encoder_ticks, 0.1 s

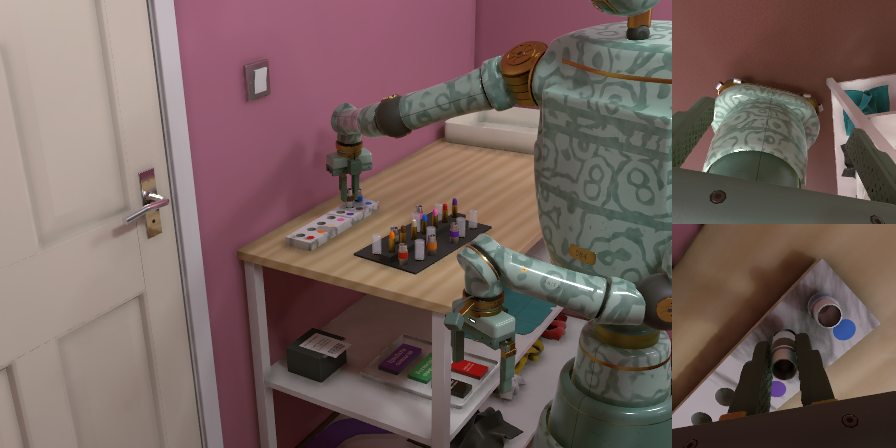R joints 60 51 118 49 -48 -85 17, 131 -791 55, -2 -9 -100, -98 18 0, 20. L joints 26 -5 -44 89 62 -136 97, 385 -5 17, 0 0 -100, 0 -100 0, 110. Torso joints 372. Base. Camera 1239 897 801, -49 -78 -38, -84 55 -4
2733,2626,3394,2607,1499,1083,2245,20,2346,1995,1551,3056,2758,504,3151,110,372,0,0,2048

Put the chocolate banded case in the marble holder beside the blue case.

2721,2627,3403,2596,1500,1090,2247,0,2346,1995,1551,3056,2758,504,3151,110,372,0,0,2048
